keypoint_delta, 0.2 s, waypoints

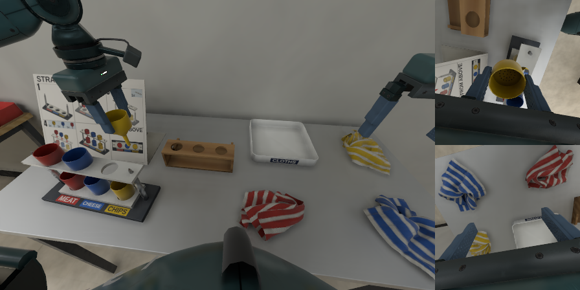R 333 183 232, 0 100 0, -100 0 10, 110. L -231 215 315, 1 100 1, -19 1 -98, 53. Base. Head 6 43. Camera 478, 0 68 73, 100 0 0

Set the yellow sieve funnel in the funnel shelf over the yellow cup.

R500500500 L480501476501500503499500494 B500500500
